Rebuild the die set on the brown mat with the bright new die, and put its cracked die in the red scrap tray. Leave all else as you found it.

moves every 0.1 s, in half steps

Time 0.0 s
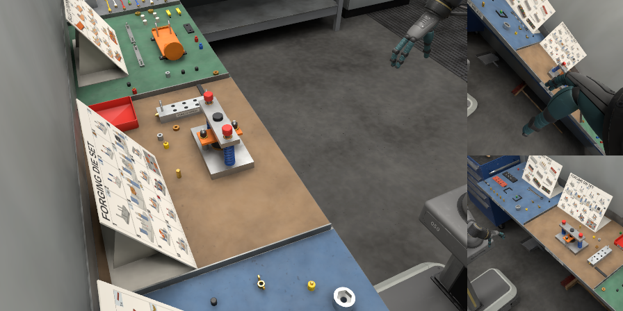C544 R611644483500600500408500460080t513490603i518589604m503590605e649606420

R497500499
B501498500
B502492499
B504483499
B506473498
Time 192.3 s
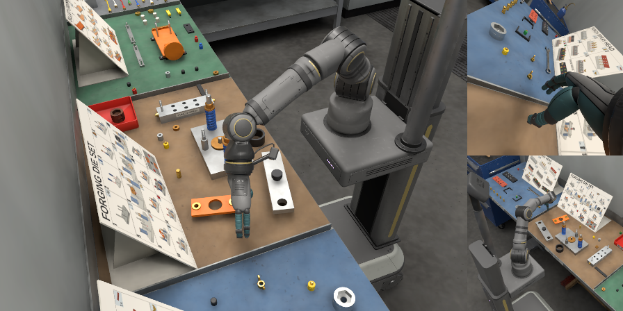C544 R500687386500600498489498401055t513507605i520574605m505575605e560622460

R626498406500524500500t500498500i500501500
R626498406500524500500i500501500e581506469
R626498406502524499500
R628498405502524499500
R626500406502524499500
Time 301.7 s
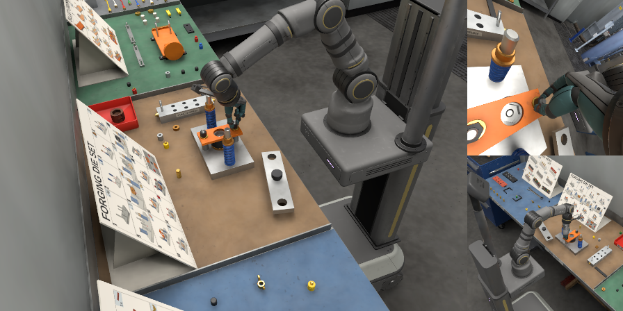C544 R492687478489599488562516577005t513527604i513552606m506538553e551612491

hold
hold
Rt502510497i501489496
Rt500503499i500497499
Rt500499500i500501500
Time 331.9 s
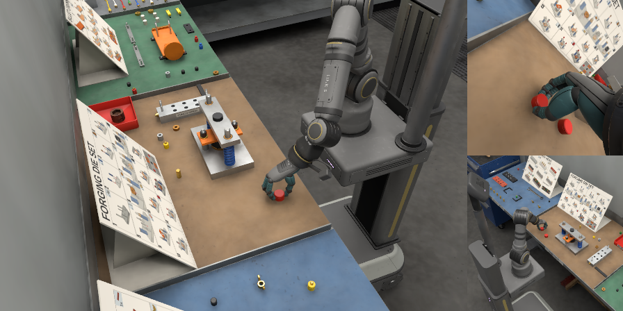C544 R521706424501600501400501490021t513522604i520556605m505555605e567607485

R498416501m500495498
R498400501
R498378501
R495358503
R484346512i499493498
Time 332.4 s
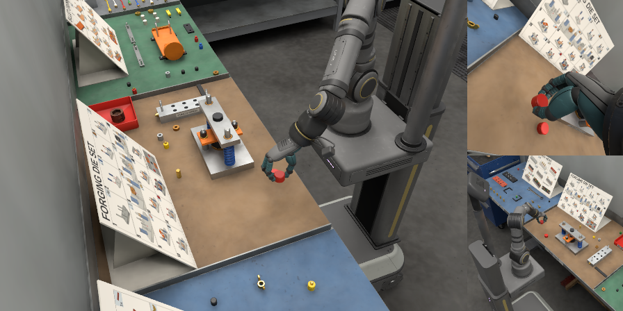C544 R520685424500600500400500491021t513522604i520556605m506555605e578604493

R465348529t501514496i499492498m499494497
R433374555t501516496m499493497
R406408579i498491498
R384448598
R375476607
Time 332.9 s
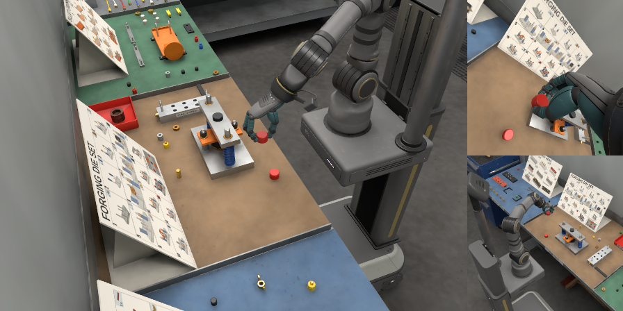C544 R508661435501600500400501490020t513522604i520556606m505555605e585604498

R377496606501500502500
R388510596
R422528569
R455544541
R483540517
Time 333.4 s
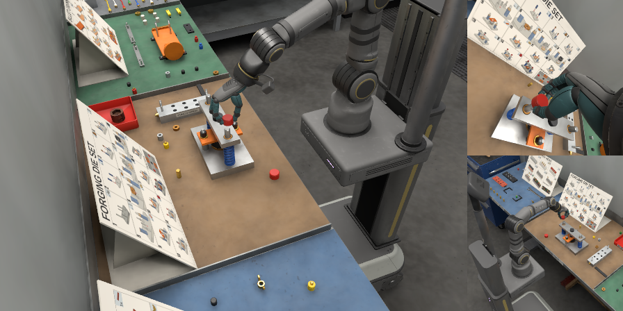C544 R488664452501600501400501490020t513522604i520556606m505555605e580604498

R494524505
hold
hold
hold
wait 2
R501502502t502521493i499489496m500491496
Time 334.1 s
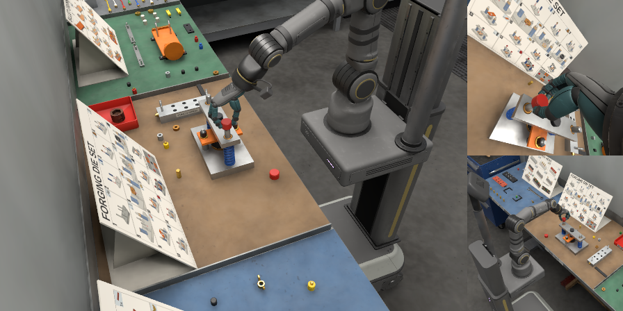C544 R488667453500600501400500490020t513522604i520556606m505555605e579604498

R501506502t502522492i498488496
R502510504t502523492i498487496m500490496
R499512503
R499514503
R499514503
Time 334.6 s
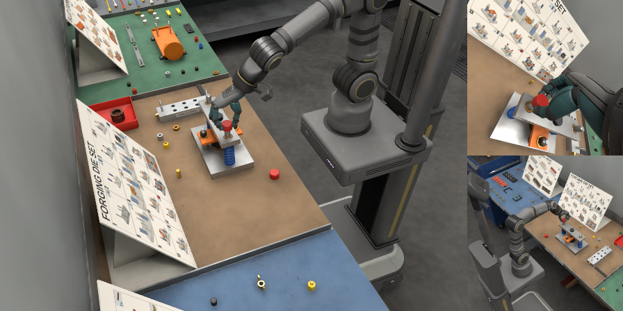C544 R488669453500600501400500490019t513523604i520555605m505555605e579604498

R498514501
R498512501
R498514501
R500514500
R500514500
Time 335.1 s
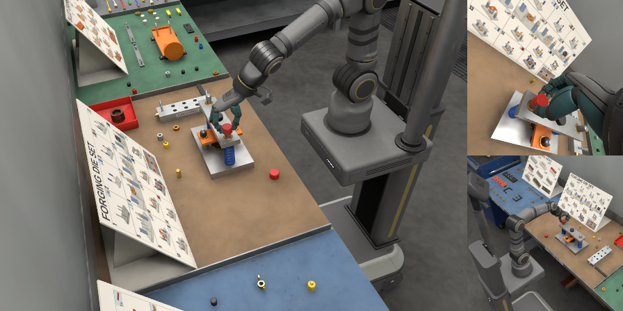C544 R488672453500600501400500491019t512523604i520555605m505555605e579604498

R500514500
R500514500
R500514500
R500516500
hold
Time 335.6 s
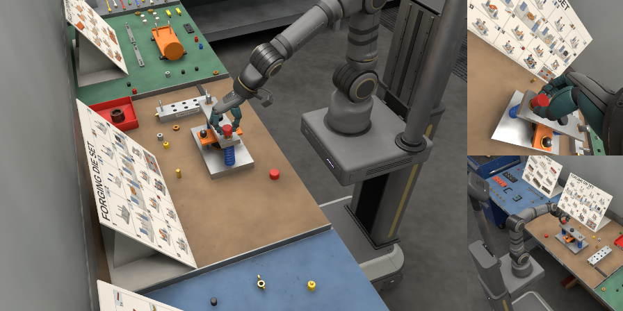C544 R488673453499600500400499490019t512523604i520555605m505555605e578604497

hold
hold
R497500499500500500500
hold
hold
hold
R498500501
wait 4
R498500501
hold
hold
hold
R500508500t502514496i499492498m500493498
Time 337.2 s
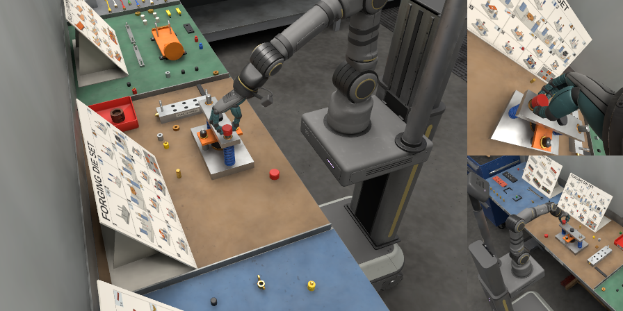C544 R488672453499600500400499490019t512523604i520555605m505555605e579604498

R500514500501502497500t500502500i500499500m500499500
Rt500499500i500501500m500501500
R500514500501500497500t500499500i500501500m500502500
Rt500498500i500502500m500502500
R500500500t500498500i500502500m500502500
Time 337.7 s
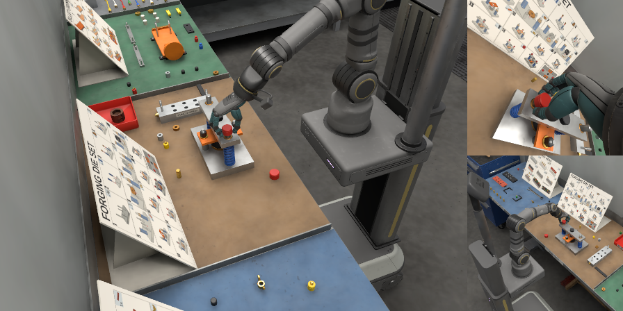C544 R488674453500600501400500491025t512520604i520558606m505558605e578604497

R498478501t500493500i499508500m500507500
R500450500t501492500i499509500m500510500
R507420497m500507500
R523400492
R556400483m501500500
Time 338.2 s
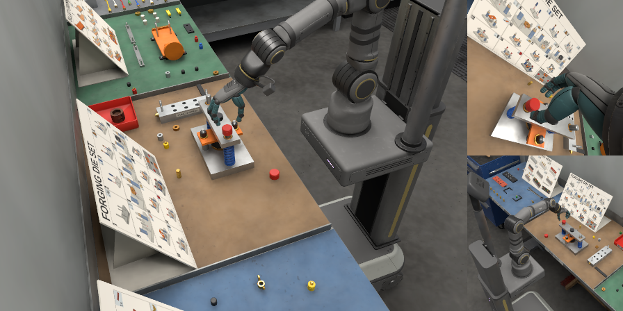C544 R490662452500600501400500491042t513512604i519567606m505567605e581604498

R588420475i501500500
R606474471
R604534472
R584590476
R567624482
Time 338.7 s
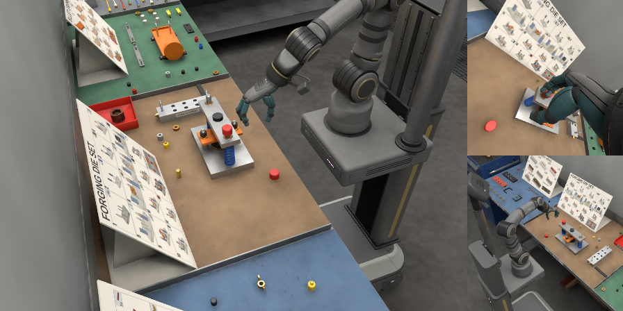C544 R509663447499600501400500491042t513512604i520567606m506566605e593605503

R553640486
R548644489
R540636490
R532624492
R520602495
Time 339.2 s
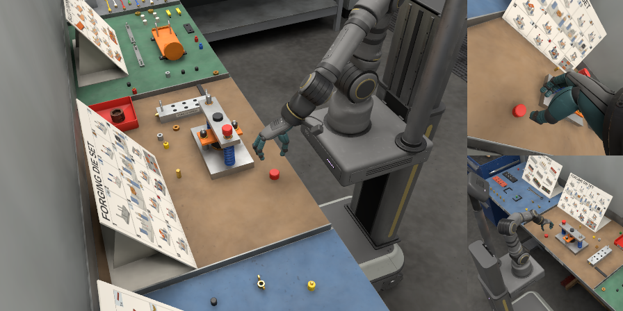C544 R518690444500600501400500491042t513512604i520567606m506566605e591604499

R510578498
R504548500
hold
hold
hold
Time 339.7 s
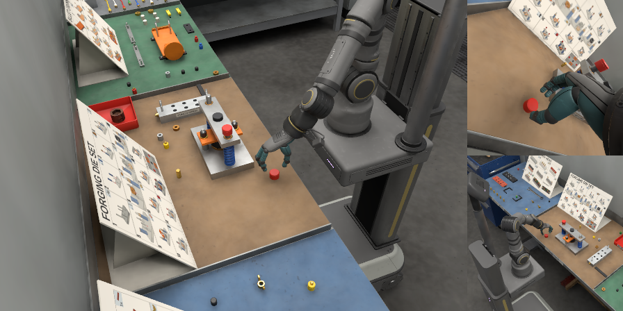C544 R519699444500600501400500491042t513512604i520567606m506566605e585604496

hold
R497520499
R497538499
R497546499
R498538501t500503500i500497499m500497500
R500524500t500505500i500494499m500495500
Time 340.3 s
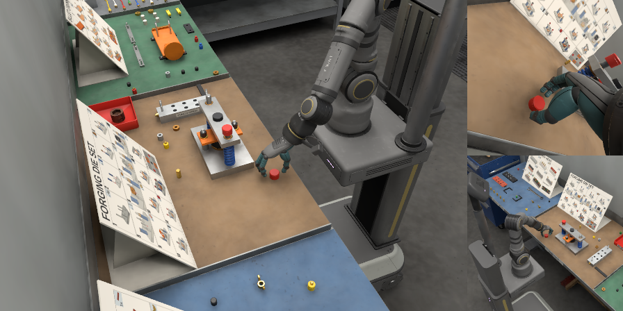C544 R519705444500600501400500491041t513512604i520566606m506566605e579604494

Rt500505500m500495500
Rt500505500i500495500m500495500
Rt500504500i500496500m500495500
Rt500504500i500496500m500495500
Rt500504500i500496500m500495500
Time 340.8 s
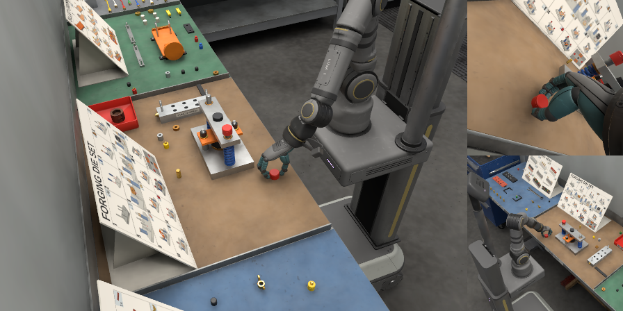C544 R519706444500600501400500491026t513519605i520558605m506558605e578604494

Rt500504500i500496500m500495500
Rt499500500i500496500m499500500
Rt500501499i499501500m500499499
Rt500508498i499499499m500496498
Rt501515497i499496499m500493498
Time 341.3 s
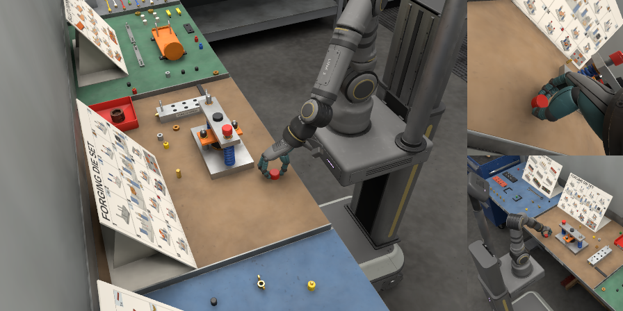C544 R519706444500600501400500491023t513520604i520556605m505556605e578604494

Rt501513497m500494498
Ri499495499
Ri499494499m499493498
R498486501
R498462501
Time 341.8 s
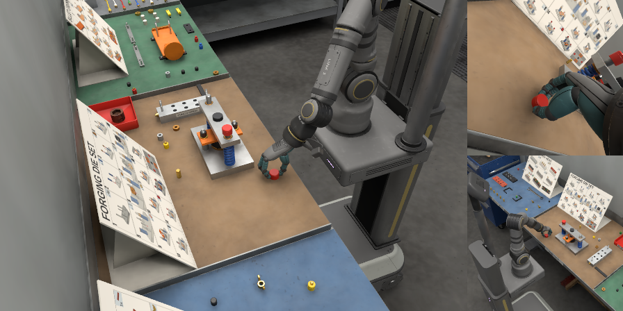C544 R519706444500600501400500491021t513522604i520556605m505555605e578604494

R498434501
R498416501
R499396498
R497376499
R493356503t501512497i499494498
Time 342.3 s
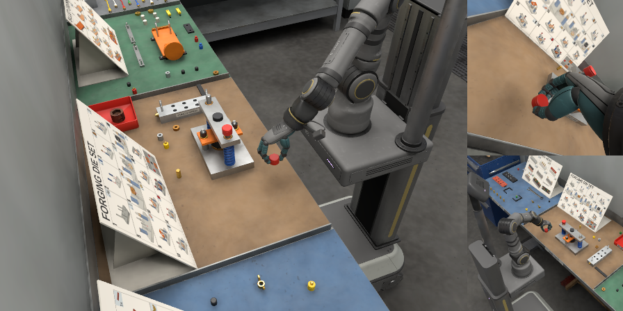C544 R519689444500600501400500491021t513522604i520556605m505555605e592605499

R483346517t501514496m500493497
R463358539t501515496i499493498m500492497
R436384565
R412420590
R393456607
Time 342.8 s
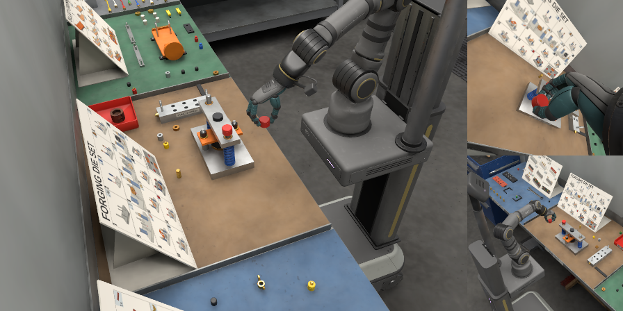C544 R511662452500600500400500491020t513522604i520556605m505555605e598606505

R387480617
R382494621
R383498623
R383500623
R387504617
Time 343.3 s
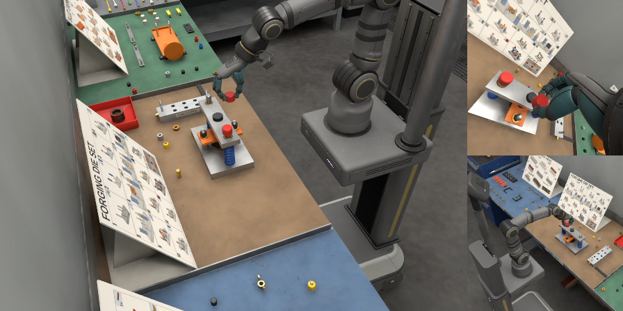C544 R488660476501600500400501491020t513522604i520556605m505555605e588604504

R394508609
R416522585
R448540555
R477544526
R493532510
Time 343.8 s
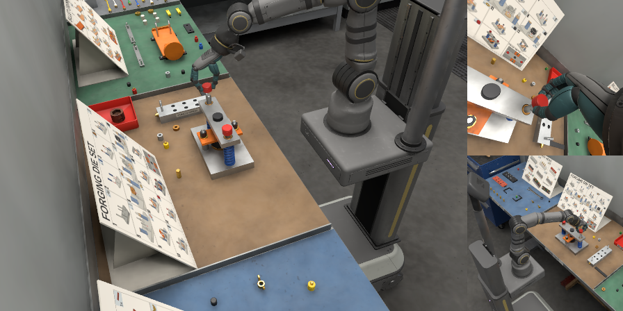C544 R473665492500600501400501491020t513522604i520556605m505555605e576604501

hold
hold
Rt500515496
hold
hold
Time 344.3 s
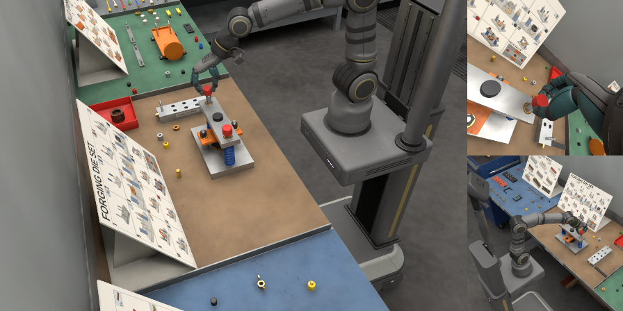C544 R473667493500600501400500491020t513522604i520556605m505555605e575604501

hold
hold
R499500498
hold
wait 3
R499502503t501520494i499490497m500490496
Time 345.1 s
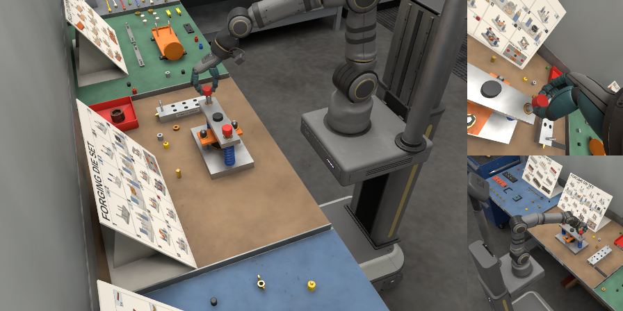C544 R473667492500600501400500491020t512522604i520555605m505555605e575604501

R500506504t501521493m500489496
R500510504t501522492i499489496m500488495
R500514504t502522493
R499514503
R498514501
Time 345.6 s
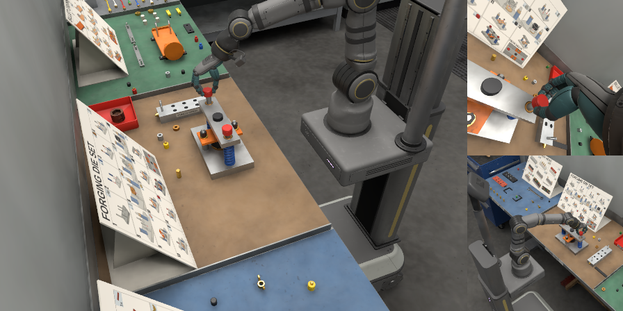C544 R473669493500600501400500491019t512522604i521554605m505555605e575604501

R498514501t502519494i498492498m500489496
R498514501t502516496i498493499m500491497
R500514500t502517495i498493498
R498516501t503519494i498491497m500489496
R500514500t503520494
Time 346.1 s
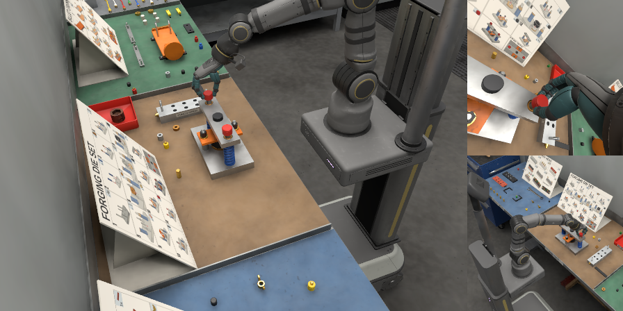C544 R473671493500600501400500491020t512522604i520555605m505555605e574604501

R498514501
R497514499
R497518499t503522493i499490497m499489495
R499518498t503523492m499488495
hold
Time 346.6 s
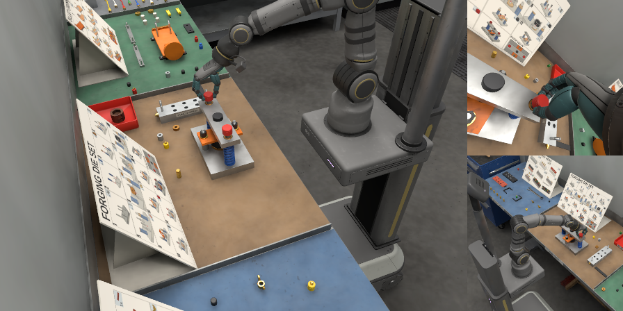C544 R473673493499600501400499491019t512522605i520554605m505554605e574604500

Rm500489496
hold
hold
R497502499500500500500
hold
hold
hold
R497500499
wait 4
R498500501
Rt504524492
hold
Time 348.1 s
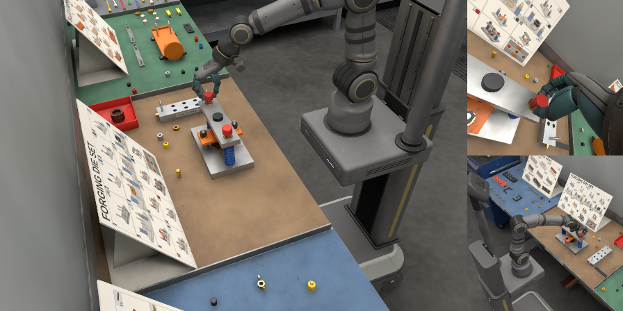C544 R473672493499600501400499491020t513522604i521554605m505554605e574604501

hold
R499510498t502515496i498494498m500493497
R499516498501500497500t500502500i500499500m500499500
R499518498t500499500i500501500m500501500
Rt500499500i500501500m500501500
Rt500498500i500502500m500502500
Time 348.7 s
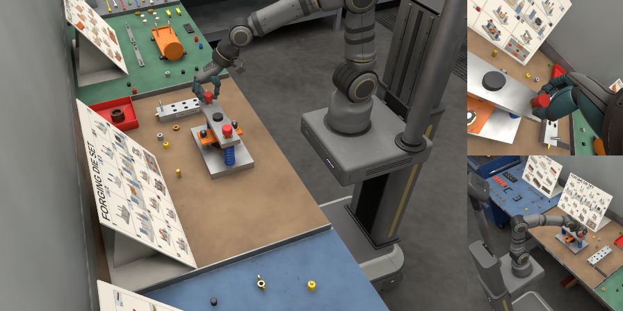C544 R473674493500600501400500491023t512520605i521555605m505556605e574604500

R499500498t500498500i500503500m500502500
R499480498t500493500i500508500m500509500
R497458499t500498500i500503500m500504500
R498432501500498500500t500495500i500507500m500507500
R500412500500496500500t501491500i499510500m500509500
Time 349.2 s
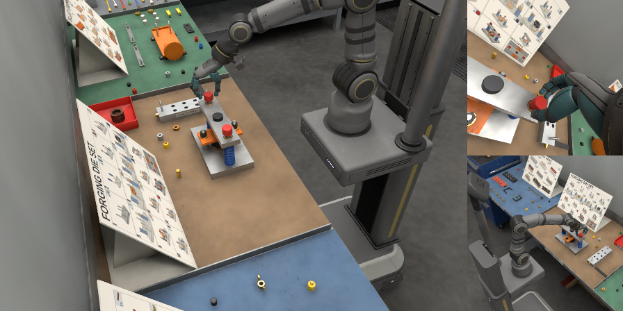C544 R473669493500600501400500491034t512515605i521562605m505563605e575604501

R511390499500492500500t501487500i499514500m500513500
R527376496500488500500
R559386495500480500500
R589408492499472498500
R609444491499470498500
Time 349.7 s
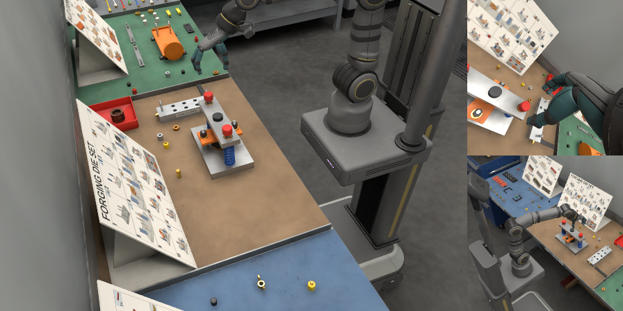C544 R481647492500600501402500481060t513503605i520576605m506576605e584604504

R611474492499470498500
R590504494499476498500
R562522495499484498500
R531524496501490497500
R513516499
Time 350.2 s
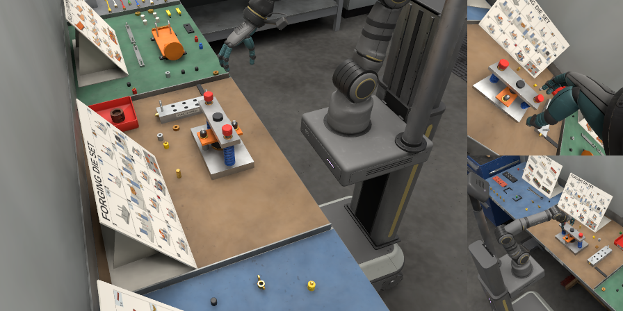C544 R498646490500600501406500466061t513502605i520576605m506576605e599607510

hold
hold
hold
hold
hold
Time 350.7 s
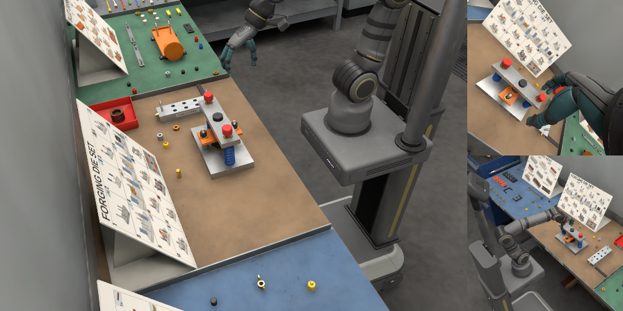C544 R498647490500600501406501465061t513502605i520576605m506576605e599607510

hold
hold
hold
hold
hold
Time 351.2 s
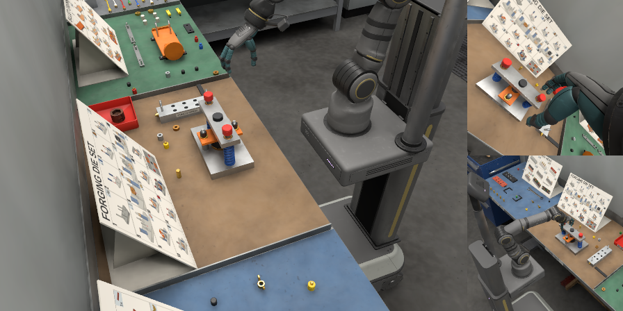C544 R498647490500600501406501465061t513502605i520576605m506576605e599607510

done
